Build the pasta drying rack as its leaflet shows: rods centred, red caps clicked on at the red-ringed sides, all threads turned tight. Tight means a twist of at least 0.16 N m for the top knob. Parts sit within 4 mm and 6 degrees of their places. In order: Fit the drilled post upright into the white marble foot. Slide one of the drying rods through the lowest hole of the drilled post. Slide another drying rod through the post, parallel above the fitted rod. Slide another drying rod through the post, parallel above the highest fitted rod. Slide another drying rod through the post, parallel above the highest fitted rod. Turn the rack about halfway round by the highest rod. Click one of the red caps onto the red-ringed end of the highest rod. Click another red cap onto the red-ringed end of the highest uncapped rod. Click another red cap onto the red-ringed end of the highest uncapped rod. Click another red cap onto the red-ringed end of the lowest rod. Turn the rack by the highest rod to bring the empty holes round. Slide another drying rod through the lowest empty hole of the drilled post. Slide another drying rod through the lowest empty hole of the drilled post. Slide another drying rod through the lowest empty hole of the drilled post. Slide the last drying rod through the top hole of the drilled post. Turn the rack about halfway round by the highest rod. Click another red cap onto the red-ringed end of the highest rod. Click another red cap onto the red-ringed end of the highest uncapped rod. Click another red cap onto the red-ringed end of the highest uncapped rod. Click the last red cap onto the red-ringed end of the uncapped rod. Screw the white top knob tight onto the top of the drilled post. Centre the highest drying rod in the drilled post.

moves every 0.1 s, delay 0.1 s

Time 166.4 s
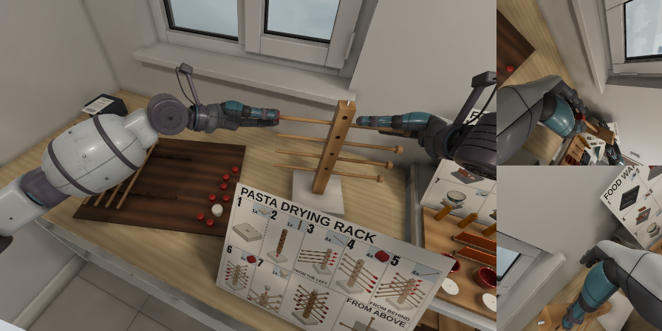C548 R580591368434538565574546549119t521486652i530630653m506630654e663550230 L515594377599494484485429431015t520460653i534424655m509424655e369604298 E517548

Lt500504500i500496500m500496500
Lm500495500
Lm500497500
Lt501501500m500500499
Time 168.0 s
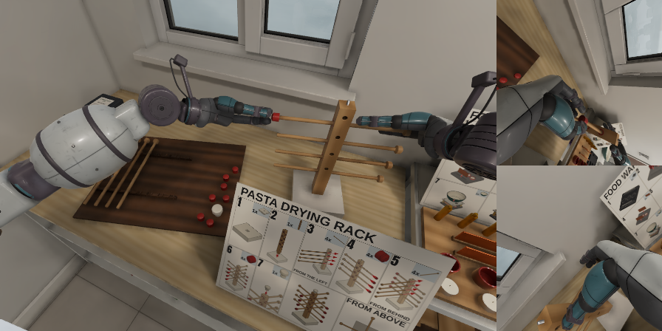C548 R580591368434538565574546549119t521486652i530630653m506630654e663550230 L510593378598501482487429430016t521461653i534424655m509423655e366600299 E517548

Lt500496500i500507500m500505500
Lt500496500i500507500m500505500
Lt500496500i500507499m500506500
Lt500495500m500506500
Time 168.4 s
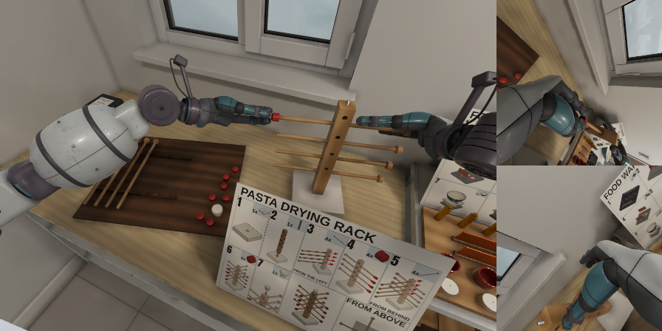C548 R580591368434538565574546549119t521486652i530630653m506630654e663550230 L510593378598501482487429430004t521456653i534432655m509429655e366600299 E517548

Lt500495500m500506500
Lt500495500
Lt500497499i499501500m500502499
Lt501488496i498506498m500506497
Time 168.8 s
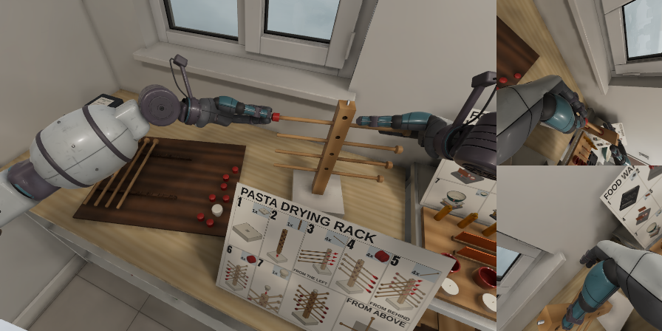C548 R580591368434538565574546549119t521486652i530630653m506630654e663550230 L510593378598501482487429430000t522450653i534436655m509436655e366600299 E517548

Lt502480492i497510496m499510495
Lt503478491i497511495m499510494
Lt502486495i498507497m499506497
Lt501494498i500502499m500502499
Lt500501500i501499500m500499501
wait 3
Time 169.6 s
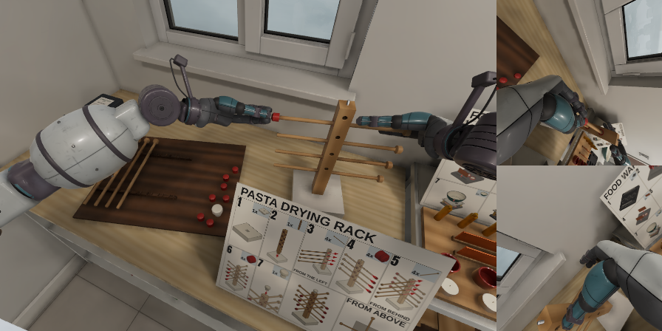C548 R580591368434538565574546549119t521486652i530630653m506630654e663550230 L510593378598501482487429430000t521449652i534436654m509437654e366600299 E517548

Li499501500
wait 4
Li500502500
Lt499498500
hold
Lm500501499
Li499501499
Lt500499499
hold
